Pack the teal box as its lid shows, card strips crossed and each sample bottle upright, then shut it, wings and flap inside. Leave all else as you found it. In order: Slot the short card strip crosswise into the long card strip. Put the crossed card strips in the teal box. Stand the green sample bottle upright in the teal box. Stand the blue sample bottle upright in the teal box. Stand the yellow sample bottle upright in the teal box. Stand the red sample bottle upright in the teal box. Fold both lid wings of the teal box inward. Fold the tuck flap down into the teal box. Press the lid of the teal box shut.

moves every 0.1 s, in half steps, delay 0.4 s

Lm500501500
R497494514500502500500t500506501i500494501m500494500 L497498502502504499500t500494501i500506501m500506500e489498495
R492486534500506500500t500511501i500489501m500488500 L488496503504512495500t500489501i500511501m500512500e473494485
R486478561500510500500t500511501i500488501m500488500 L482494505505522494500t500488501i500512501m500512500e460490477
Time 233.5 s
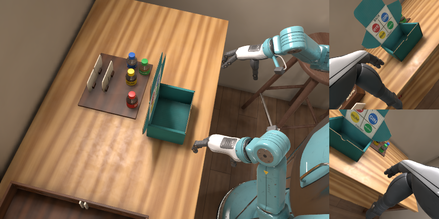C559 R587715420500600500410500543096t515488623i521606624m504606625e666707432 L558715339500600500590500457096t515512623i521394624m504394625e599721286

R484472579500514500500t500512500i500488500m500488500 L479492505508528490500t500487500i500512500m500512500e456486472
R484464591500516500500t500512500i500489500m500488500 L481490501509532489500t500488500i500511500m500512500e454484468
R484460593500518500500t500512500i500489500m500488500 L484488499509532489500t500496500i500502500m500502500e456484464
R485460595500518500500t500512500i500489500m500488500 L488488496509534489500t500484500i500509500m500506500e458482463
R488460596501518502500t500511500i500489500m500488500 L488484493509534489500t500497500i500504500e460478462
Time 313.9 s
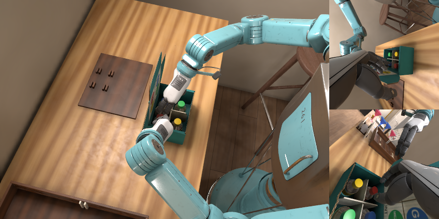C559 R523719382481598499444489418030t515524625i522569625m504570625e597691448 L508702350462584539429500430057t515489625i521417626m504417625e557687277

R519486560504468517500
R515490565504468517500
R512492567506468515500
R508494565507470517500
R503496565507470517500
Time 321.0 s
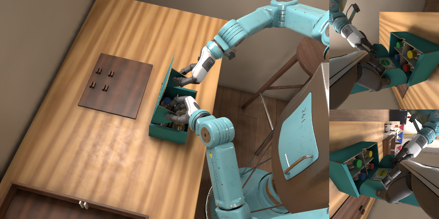C559 R532709405427567517477500403004t516533624i521546624m504558624e625686465 L524709370428567517477500403000t515460623i520446624m505445624e571705278

R518534495508500533500 L518536495508502533500t502490497
R515532497508500529500 L513534494506502530500
R510526500507500524500 L508528494504500524500
R507520503505502518500 L505522494504500517500
R504514502503502512500 L502514496502500511500
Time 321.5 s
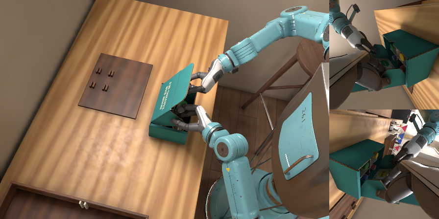C559 R537714404414547521476500403004t516533624i521546624m504558624e639694462 L528714369414547520477500403000t515460623i521446624m505445624e584713271

hold
hold
hold
Lt501495499i500503499m500501500
Lt501500500i500501500m500501500
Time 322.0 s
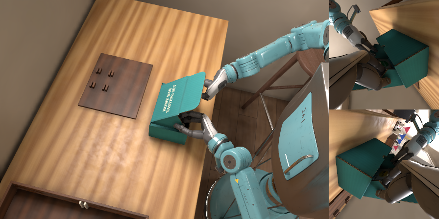C559 R540720404406525523476500403004t516533623i521546624m504558624e651702454 L531720368406526523476500403000t515459623i521446625m505445624e595718268

Lt500501500i500499500m500499500
Lt500501500i500498500m500498500
L498502501t500501500i500497500m500497500
Lt500502500i500497500m500496500
Lt500503499i500497500m500498500
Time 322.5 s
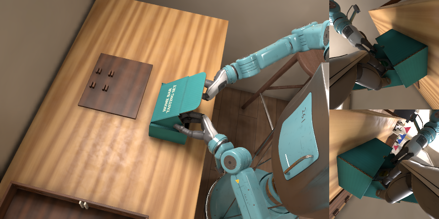C559 R540720404406524524476500403004t516533623i521546624m504558624e651703453 L531720368406526523476500403000t515461624i521445625m505445624e595718268

hold
Lt500503500i500498500m500499500
Lm500498501
L512496497t501508501i500493501m500493501
L535490491t501513501i500488501m500488501
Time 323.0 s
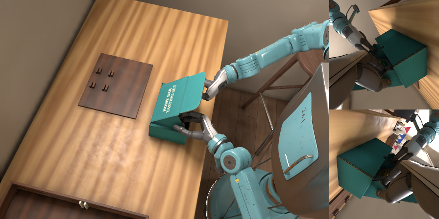C559 R540720404406524524476500403004t515533623i521546624m504558624e651703453 L531721368406526523476500403007t515463623i521442625m505441624e595718268

L550484488499502496500t500517500i500484500m500485500
L554476490499502488500t500518500i500482500m500484500
Rt501510497i499492496 L544468494498502479500t500519500i500482500m500482500
L532462500499502470500t500518500i500482500m500482500
L522460504497504463500t500513500
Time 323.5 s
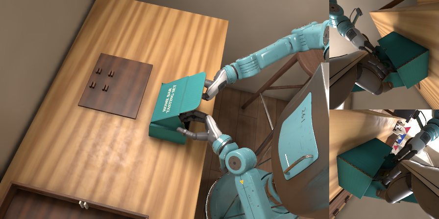C559 R540720404406524524476500403004t515533623i521546624m504558624e651703453 L534720367406526523476500403022t515471624i521434626m505434625e597718267

L521460505497504461500
L521460505497504461500
L519460506497504461500
L516460506496506462500
L513462505496506462500e444472536
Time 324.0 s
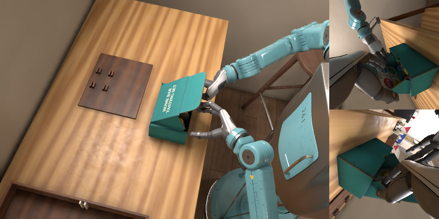C559 R540720404406524524476500403004t515533623i521546624m504558624e651703453 L545712366414545525474504403076t515498624i521407626m505408625e594717268

L512464507497504461500e440464526
L506464505497504461500e436456517
L502464506498504462500e435446508
L497466507497504461500e439444503
L495466506497504461500e447446504
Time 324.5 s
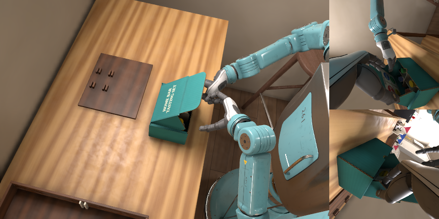C559 R540720404406524524476500403004t515533623i521546624m504558624e651703453 L552702368439575526472511405080t515501624i521406625m505406625e581712277

L495466506497504461500e455450504
L493470507497504461500e461452503
L488474508498504462500e467456501
L480484506498504462500e478468507
L470498506497506463500e485478510
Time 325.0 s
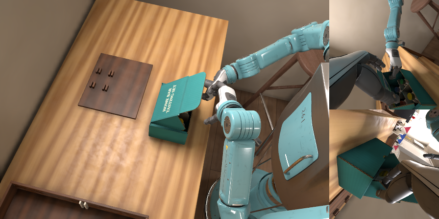C559 R540720404406524524476500403004t515533623i521546624m504558624e651703453 L553693370470592526474518405080t515501624i521406625m505406625e565699280

L466508506497504468500e487478506
L466512506499502474500e489482502
L475512502500502483500
L488508501
L497502499499500498500
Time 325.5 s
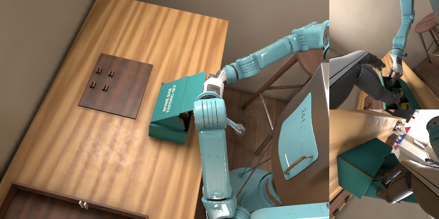C559 R540720404406524524476500403004t515533623i521546624m504558624e651703453 L549689371504597524477524406080t515501624i521406625m505406625e557689282

hold
hold
L497508502
L495516503
L501520502502498506500
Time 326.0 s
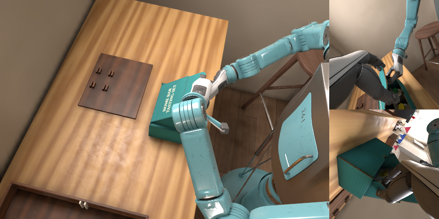C559 R540720404406524524476500403004t515533623i521546624m504558624e651703453 L546691372514596523479526406080t515501624i521406625m505406625e556686282

L509520499505500514500
L515522497505500521500m500499500
L515522497504500524500
L515524497504500527500
L514526495501498530500i498500500
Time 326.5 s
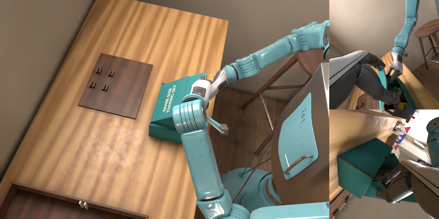C559 R540720404406524524476500403004t515533623i521546624m504558624e651703453 L546694372511596524479526406080t515501624i522406625m504406625e557688282

L514530495500498532500
L512532497499498534500i498501500
L511534498500498536500m500501501
L509532499500496539500
L506530498500496536500
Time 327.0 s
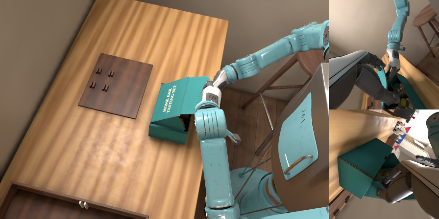C559 R540721404406525524476500403004t516533623i521546624m504558624e651703453 L549698372491596528473525407081t515501624i522405625m504405625e560692277

Rt500507498i499493497 L503526498499496530500i497501500
Rt500502499i500498499 L499512498499498513500m501501500
Rt500499500i500501500m500501500 L497498499498500494500
Rt500499500m500502500 L493490500498500482500
R504500499t500501500m500501500 L493488500498500479500
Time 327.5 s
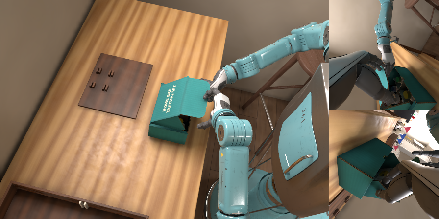C559 R540720404406524524476500403004t516533624i521546624m504558624e651703453 L551705371458586529468516407081t515501624i522406625m503405625e565697272

R524494493t500501500i500501500m500501500 L496492501498500487500m502502501
R546488493499500498500t500497500i500504500m500504500
R556488510497500492500t500496499i500505500m500503500
R549488537496500483500 L497502499m503502500
R534492564495500475500t500499500i500510501m500501501
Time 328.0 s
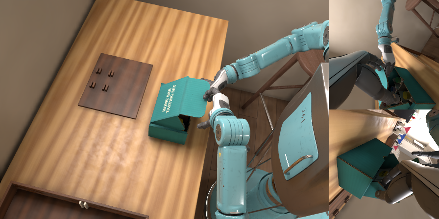C559 R541720403406524524476500403008t516531624i520548624m504559624e651703453 L550704371465589529469518407081t515501624i521406625m503405625e564697272

R515496579492500467500t500502501i501512501m500501501
R487498569490500464500m500501501
R463500552490502464500e423406555
R453502537493504468500m500501500e428446530
R452502525495504475500e440480512
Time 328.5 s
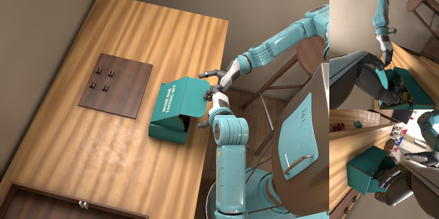C559 R552718412410538522476500403017t516527623i520556624m504563625e660690462 L550704371466589529469518407080t515501624i521406625m504406625e564696272

R454502517494502477500e450506501
R444504517494500473500e442524493
R432504517489500466500e425540483 Li498500499
R424502513488500465500e413546475
R424504506490500464500
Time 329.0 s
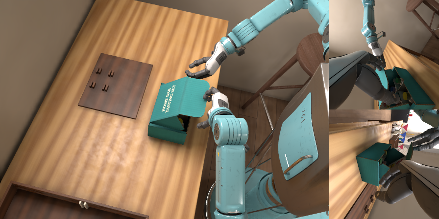C559 R545719423424562520474500403020t516529624i521564625m504564625e644670474 L550704371466589528469518407080t515501624i521406625m505406625e564696272

R427508492490502464500 Li499499500m500501500
R430510475488502462500
R437514454490502461500 Li499499501m500501501
R440518434491502462500
R451522417493502468500
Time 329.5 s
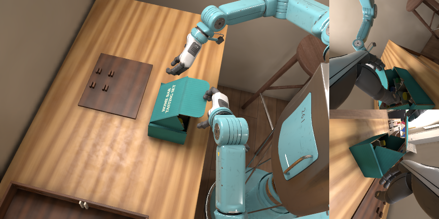C559 R526721426448584514474500403020t516529624i521564625m504564625e624679469 L550704371465589528469518407080t515501624i520406625m505406625e564696272

R464524411494502473500 Li500501500
R482520420495500482500 Li500500499
R498516436
R505510461 Lm500500499
hold
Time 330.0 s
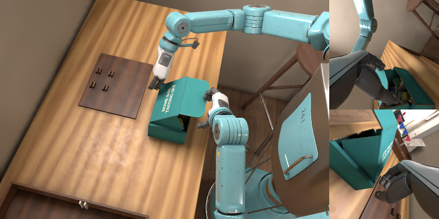C559 R513726412476597507473500404020t516529624i521564625m504564625e596684452 L550704371466589528469518407080t515501624i520405626m505406626e564696272

Ri500502501 Li500500501
Ri500503501 Li500501501
Ri500504501
L500504500m499500500
L503508501500498510500
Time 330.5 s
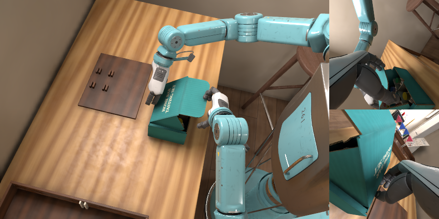C559 R511729398483598505473500404019t516529624i521562624m504564625e589686444 L550704371466590528469518407080t515501624i521405625m505406625e564696272

Ri501503501 L503514501501498519500i500501500m499500501
Ri501503501 L503516501500498522500m500500501
Ri501503501 L502520499500496524500i500501500
L502526499500494529500
L500532500501494533500
L497534502502494538500m501501500
L495534503500492539500
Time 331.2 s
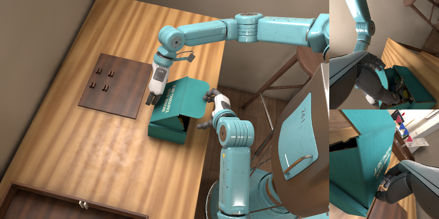C559 R512729398483598504473500404020t516529624i521564626m504564625e589686444 L551706371456585528468515406081t515501624i521405626m503406625e565698271

L492534503500492536500i499501500
Ri501502500 L488532503503494532500
L485532503504494531500
L483528504503494529500
L482526505501494523500i498500500
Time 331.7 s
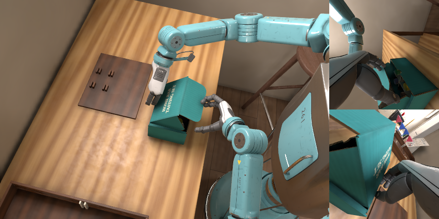C559 R512729398483599504473500404020t516529624i521565626m504564625e589686444 L550713371431568526470506405081t515501624i522406626m504405625e573705269

Ri500502500 L480522506501494519500
L477518506502496518500
R503496501 L477516506502496518500i501500500m501502501
R503472501501500502500 L479514505503498515500
R509450499503500508500 L483510504502498511500
